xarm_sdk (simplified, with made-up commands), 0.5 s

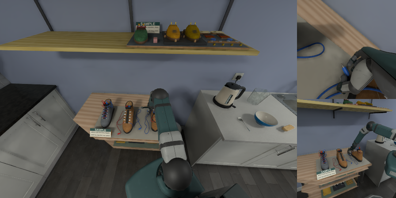R 679 -176 10, -5 16 -99, 87 -47 -12, 18, tips 17 24 106, 17 70 107, 7 44 74. Base. Head -25 44. Camera 14 138 900, 66 -31 -69, -43 -90 0
arm.set_servo_cartesian([678.9, -175.8, 9.8, -173.3, -6.7, 60.8])
arm.set_gripper_position(158)
arm.move_thumb(16.9, 24.0, 106.4)
arm.move_index(16.9, 69.8, 107.3)
arm.move_middle(6.5, 43.8, 74.1)
base.move(0.0, 0.0, 0.0)
head.move(-25.4, 43.5)

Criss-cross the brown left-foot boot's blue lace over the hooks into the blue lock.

arm.set_servo_cartesian([678.6, -175.6, 7.5, -173.2, -6.7, 60.8])
arm.set_gripper_position(84)
arm.move_thumb(17.9, 29.0, 106.4)
arm.move_index(17.6, 62.7, 108.1)
arm.move_middle(6.5, 43.8, 74.2)
base.move(-0.1, 0.0, 0.0)
head.move(-25.3, 43.5)
